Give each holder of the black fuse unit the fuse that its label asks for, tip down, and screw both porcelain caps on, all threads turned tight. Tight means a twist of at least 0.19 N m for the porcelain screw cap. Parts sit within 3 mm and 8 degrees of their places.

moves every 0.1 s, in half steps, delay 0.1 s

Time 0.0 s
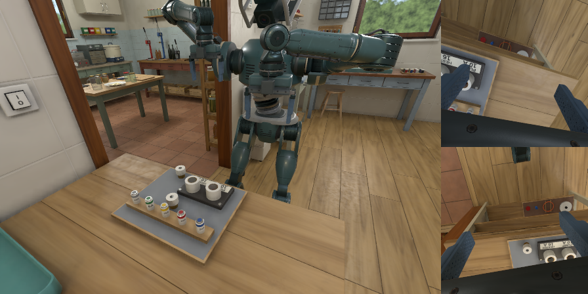C528 R483540463500600500592500461110e444475526 L531559392500600500592500462110e605515400

hold
B502501504
B508504516
B516507532
B523511546
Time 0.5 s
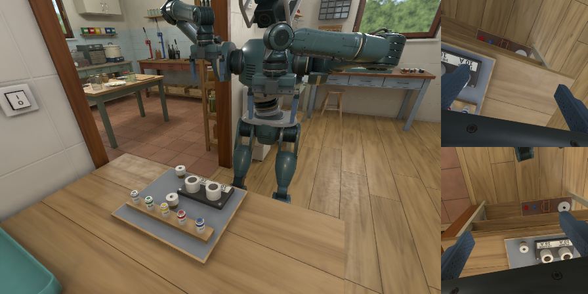C528 R485540457500600500594500466110e444475518 L536559388500600499594499466110e610515398

B528514558
B532516566
B534517570
B534518570
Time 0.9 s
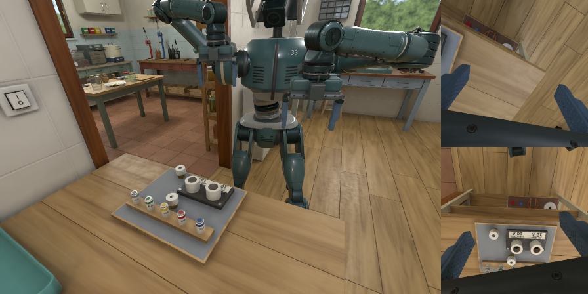C528 R498540429500600500599500484110e446475481 L561559371500600500599500484110e632515396

B532517566
B527514558
B522511548
B516508534
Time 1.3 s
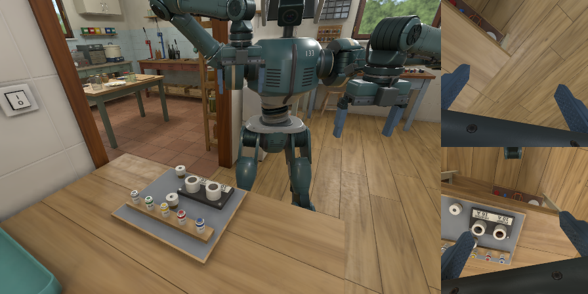C528 R517541404500600501600500503110e454475448 L590559359500600500600500504110e652515397

B509504518
hold
hold
hold
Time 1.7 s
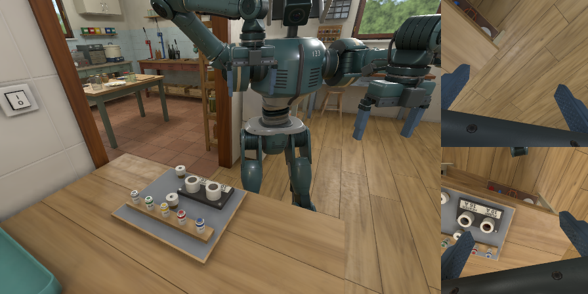C528 R518540403500600500600500505110e456475442 L592559359500600500600500505110e656515398

hold
hold
R481510493500506500460
R458520487500512500460
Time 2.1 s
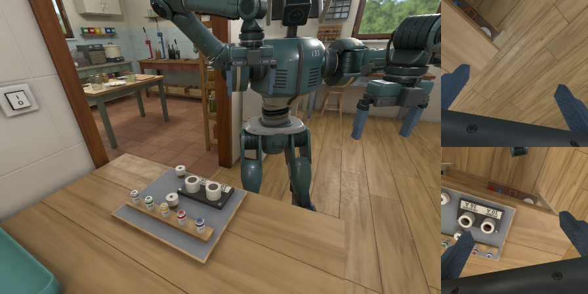C528 R517541402500600500600500503110e455476443 L592559359500600500600500505110e656515398

R436532478500514500460
R421542473500512500460
R413546470500512500460
R409546468499514502460
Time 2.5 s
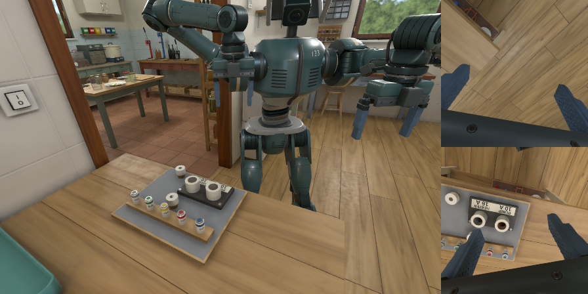C528 R501549396501600501600500494074e445487445 L592559359500600500600500505110e656515398

R409546468499514502467
R409546468499512502500
R410546467499514502500
R409546468499514502500
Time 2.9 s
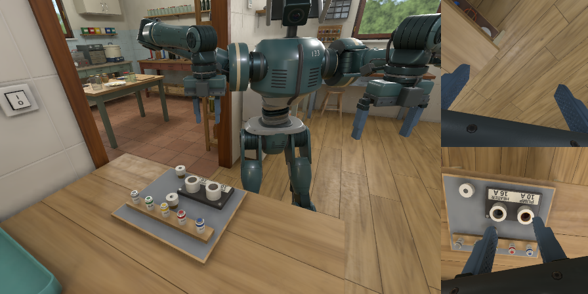C528 R482559389501600500599499484041e437501449 L592559359500600500600500505110e656515398

R407546468499514502500
R409544468499512502500
R409544468501512503500
R409546468501514503500
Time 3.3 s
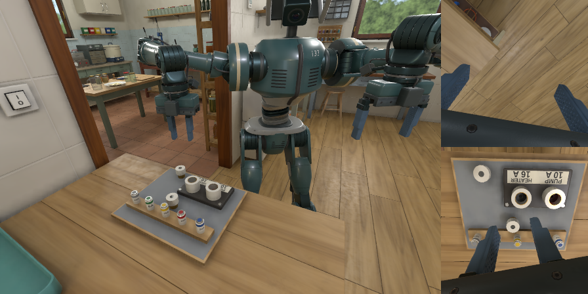C528 R463569382500600500597500474041e433513451 L592559359500600500600500505110e656515398

R407546468499514502500
R407544468499514502500
R407546468499514502500
R411546469499512502500
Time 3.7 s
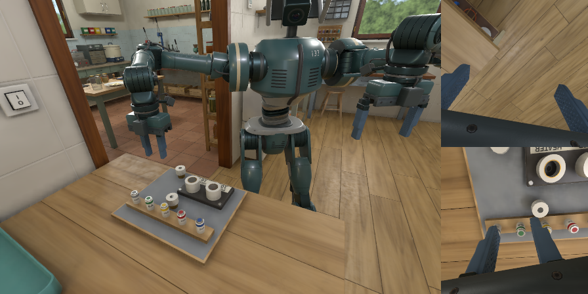C528 R443579375500600501593500464041e433515448 L592559359500600500600500505110e656515398

R415548471499512502500
R425548472497514501500
R448544479497514501500
R473536488499512502500
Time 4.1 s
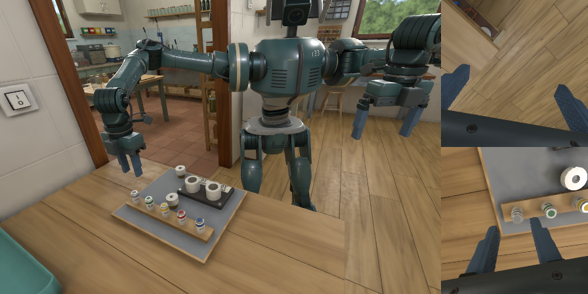C528 R428590370500600501589500455041e435513441 L592559359500600500600500505110e656515398

R489520494
R497506497
hold
hold
R509506493
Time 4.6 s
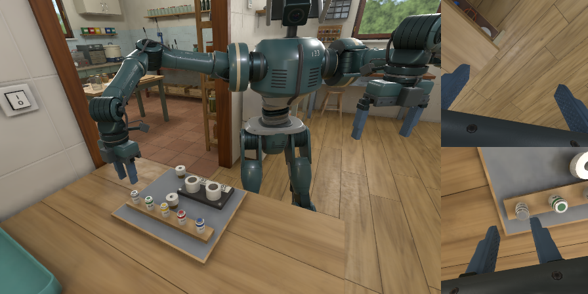C528 R426592369500600500588500453041e435513439 L592559359500600500600500505110e656515398

R516514487498500499500
R512530490
R503544497
R500548500
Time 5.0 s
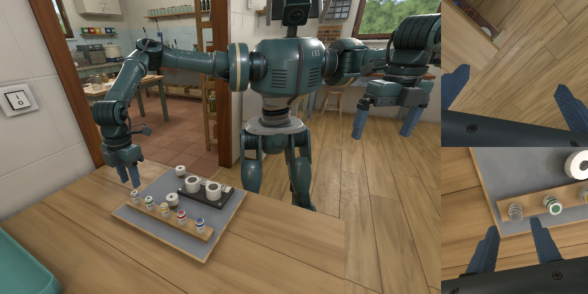C528 R429598367500600500588500452041e436513435 L592559359500600500600500505110e656515398

R500544500
R500532500
R500522500
R501510498
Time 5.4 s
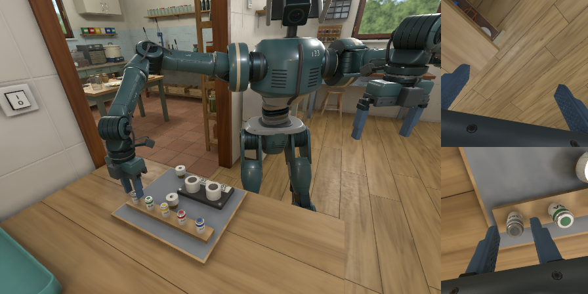C528 R429605367500600500588500452041e437515433 L592559359500600500600500505110e656515398

hold
R500500500
R499500502500500500460
hold
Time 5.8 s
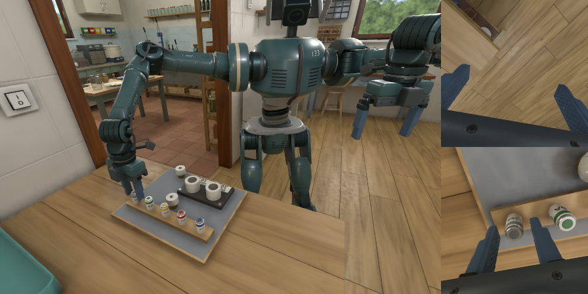C528 R429606367500600500588500452040e437515432 L592559359500600500600500505110e656515398

R500500500
hold
hold
hold
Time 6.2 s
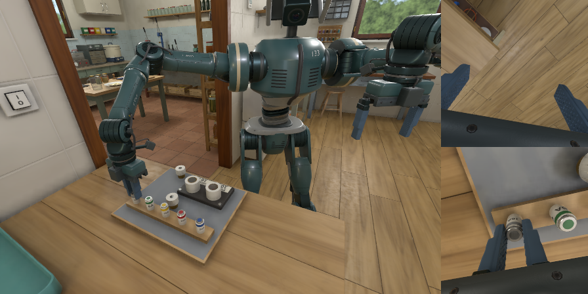C528 R429606367500600500588500452021e437515432 L592559359500600500600500505110e656515398

R500498500
R500484500
R502466501
R514446503
R529438509
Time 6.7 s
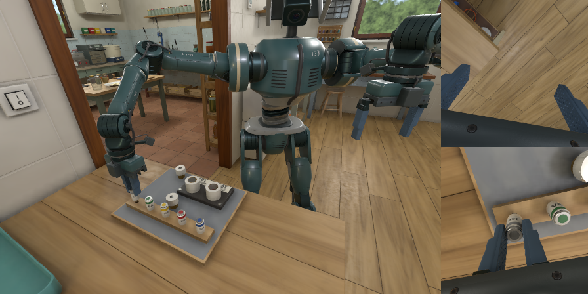C528 R430599367500600499588500453021e436513436 L592559359500600500600500505110e656515398

R554454516
R575476523
R588492528e494502523
R590498527e496500516
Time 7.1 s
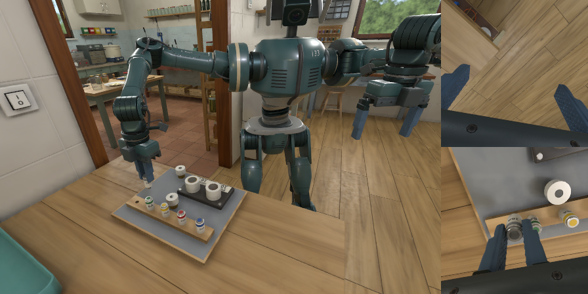C528 R445593372499600500588500453021e435512442 L592559359500600500600500505110e656515398

R590500527e500494506
R588500526e503488499
R580500526e505488493
R571500522
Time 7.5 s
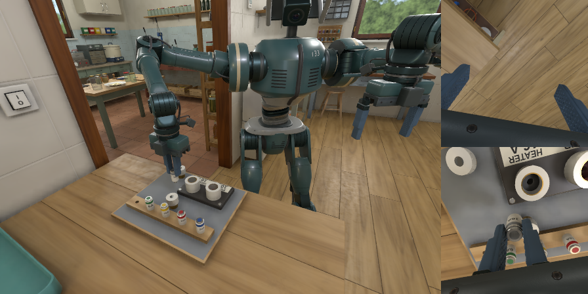C528 R463593378499600500588501452021e435510442 L592559359500600500600500505110e656515398

R554500516
R537500509
R519500505
hold
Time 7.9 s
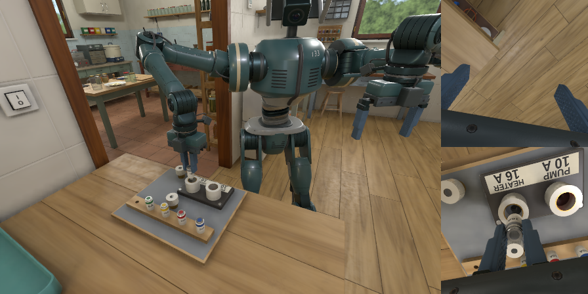C528 R472593381500600500588500452021e437507440 L592559359500600500600500505110e656515398

hold
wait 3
R497504501
R496508505
R496510505
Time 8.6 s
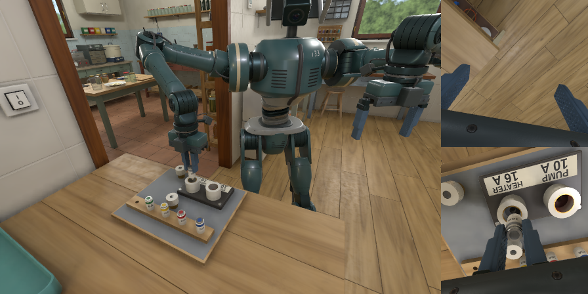C528 R472593381500600500588500453021e436508440 L592559359500600500600500505110e656515398

R499510502
R499512502
R500512500
R500512500
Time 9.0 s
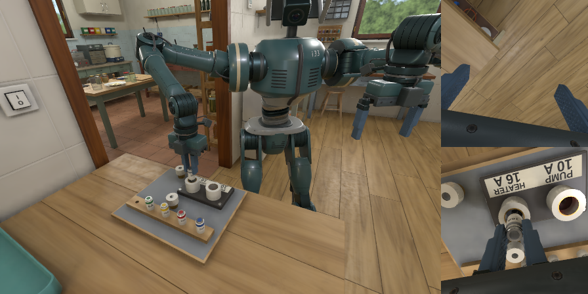C528 R471596382500600500588500452021e436508439 L592559359500600500600500505110e656515398

R500510500
R500510500
R500512500
R500512500
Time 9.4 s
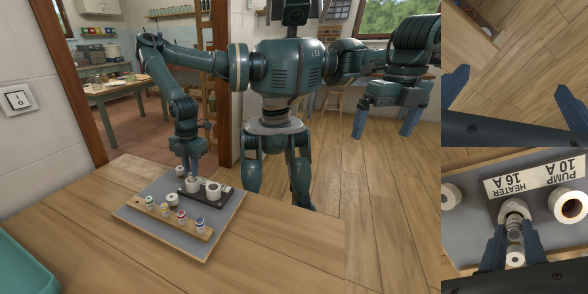C528 R471598382500600500588500453021e437509438 L592559359500600500600500505110e656515398

R500512500
R500510500
R500510500
R500510500
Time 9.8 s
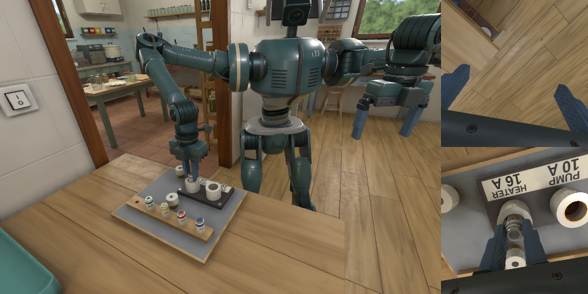C528 R471601382500600500588500452021e437509437 L592559359500600500600500505110e656515398

R500512500
R500512500
R500510500
R500500500
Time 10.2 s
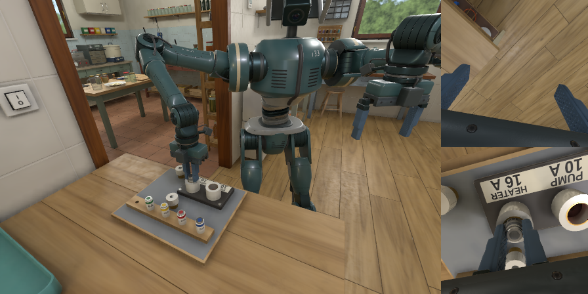C528 R471602382499600500588501452021e437509436 L592559359500600500600500505110e656515398

hold
hold
hold
hold
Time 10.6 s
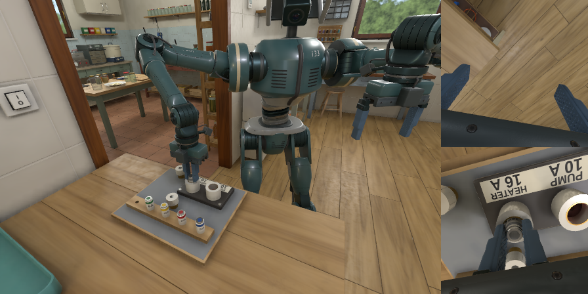C528 R471602381500600500588500452021e437509436 L592559359500600500600500505110e656515398

hold
R499500502500500500520
hold
R498500499
hold
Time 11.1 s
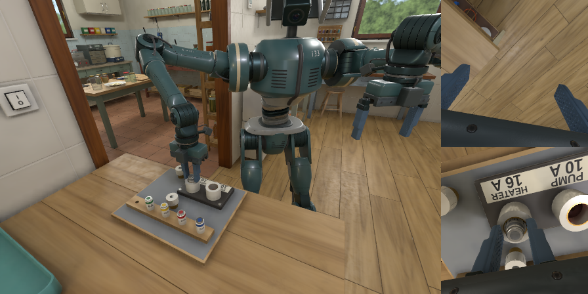C528 R471602382500600500588500452041e437509437 L592559359500600500600500505110e656515398

hold
hold
R501494498
R499480491
R497472473
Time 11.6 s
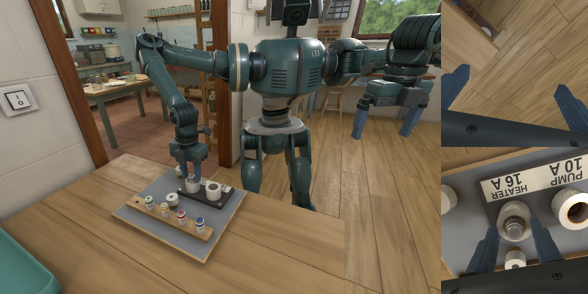C528 R471600381500600500588500452041e437509437 L592559359500600500600500505110e656515398

R494478442
R492492418
R492498405
R491500403
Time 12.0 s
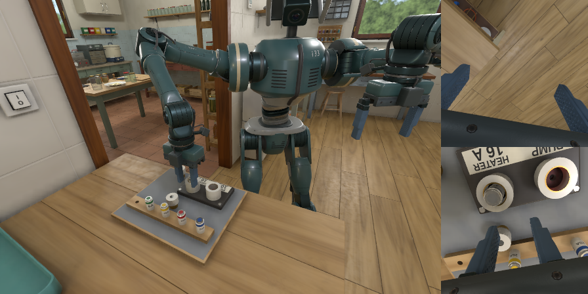C528 R469598362500600501588500452041e444505424 L592559358500600500600500505110e656515398

R492500407
R493500421
R496500443
R496500464
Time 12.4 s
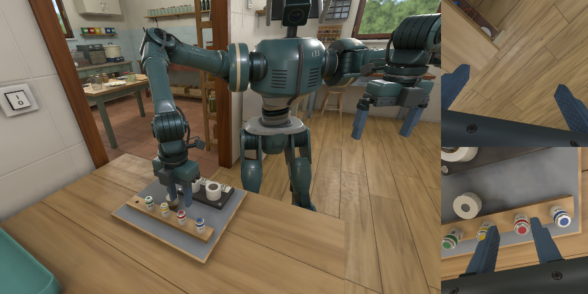C528 R469598348500600501588500453041e452507412 L592559358500600500600500505110e656515398

R497498484
R500498496
hold
hold
R499512502
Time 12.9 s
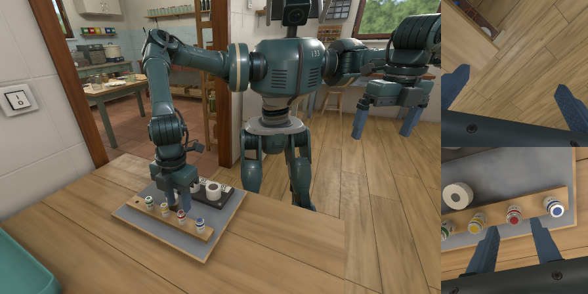C528 R468597346500600500588500452041e453507410 L592559359500600500600500505110e656515398

R499526502
R499534502
R499534502
R499528502
